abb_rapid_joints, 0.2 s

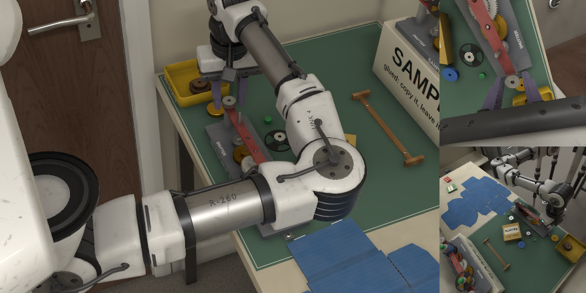R joints 12 91 -81 105 94 -99 -165, 614 313 83, 0 -1 -100, -98 20 -1, 34. Torso joints 577. Base. Camera 246 -487 908, 27 62 -74, 92 -39 1
MoveAbsJ [12.3,91.4,-81.0,105.3,93.5,-98.9,-165.2], vmax, fine, tool0;
g_MoveTo 33.8;
Set_torso [576.8];
Set_base [0.0,0.0,0.0];

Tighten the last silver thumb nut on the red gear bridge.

MoveAbsJ [12.3,91.4,-80.9,105.3,93.6,-98.9,-165.2], vmax, fine, tool0;
g_MoveTo 14.8;
